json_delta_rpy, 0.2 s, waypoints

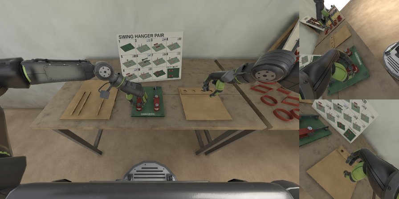R 434 -287 120, 0 -1 -100, 97 25 -1, 24, tips 15 27 124, 24 66 125, 6 66 125, -10 40 66, -21 39 59. L 412 60 55, 0 -3 -100, -3 100 -3, 23, tips 15 -28 124, 24 -66 125, 6 -66 125, -10 -40 66, -21 -39 60. Base. Head 0 50. Camera 99 0 463, 64 0 -77, 0 -100 0

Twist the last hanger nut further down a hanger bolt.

{"right": {"position": {"x": 0.1, "y": -0.1, "z": -0.2}, "thumb": {"thumb_x": 0.0, "thumb_y": -0.5, "thumb_z": 0.0}, "index": {"index_x": 0.0, "index_y": -0.1, "index_z": 0.0}, "middle": {"middle_x": 0.8, "middle_y": 0.5, "middle_z": 0.2}, "ring": {"ring_x": -0.1, "ring_y": 0.2, "ring_z": 0.0}, "little": {"little_x": -0.5, "little_y": 0.1, "little_z": -0.6}}, "left": {"position": {"x": -0.6, "y": -1.4, "z": 0.2}, "rotation": {"roll": 0.0, "pitch": -0.2, "yaw": 16.1}, "thumb": {"thumb_x": -0.8, "thumb_y": -0.5, "thumb_z": 0.0}, "index": {"index_x": 0.0, "index_y": -0.1, "index_z": 0.0}, "middle": {"middle_x": -0.4, "middle_y": -0.5, "middle_z": 0.4}, "ring": {"ring_x": -0.1, "ring_y": 0.1, "ring_z": -0.1}, "little": {"little_x": 0.6, "little_y": 0.0, "little_z": -0.8}}, "base": {"forward": 0.1, "left": -0.2, "turn_left": 0.0}}
